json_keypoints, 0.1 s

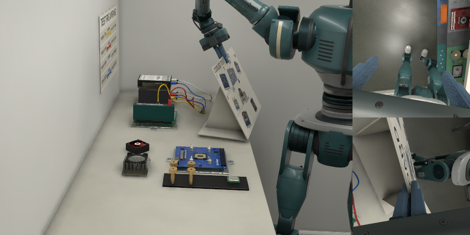R -135 -468 255, -5 50 -86, -9 86 51, 3. L 350 155 353, 0 0 -100, 0 -100 0, 110. Base. Camera 1744 65 678, -88 -34 -33, -37 93 3
{"right": {"points": [-130.0, -528.6, 359.0, -134.5, -477.9, 249.7, -136.5, -458.4, 261.2]}, "left": {"points": [349.4, 154.7, 472.6, 349.7, 89.6, 352.6, 349.5, 219.6, 352.5]}, "base": [0.0, 0.0, 0.000]}

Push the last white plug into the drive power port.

{"right": {"points": [-130.1, -529.2, 357.6, -134.6, -476.9, 249.3, -136.4, -459.5, 259.6]}, "left": {"points": [349.5, 154.8, 472.6, 349.7, 89.7, 352.6, 349.5, 219.7, 352.5]}}
